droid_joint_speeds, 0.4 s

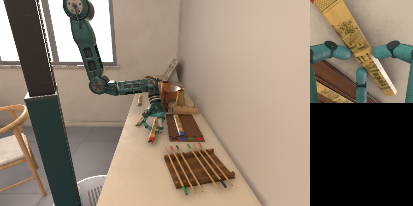R joints 25 3 93 -38 -84 -107, 356 -201 17, 0 0 -100, 13 99 0, 38, tips 0 -27 135, 25 14 136, -23 13 135. Torso joints 761. Base. Camera -35 -867 460, 47 81 -35, 87 -50 1

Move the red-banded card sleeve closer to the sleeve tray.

[0.01, 0.00, -0.12, 0.00, 0.11, 0.07, 0.84, 0.000, 0.000, 0.000, 0.000, 0.000, 0.000, 0.000, 0.000, 0.000, 0.000, 0.000, 0.000, 0.000]
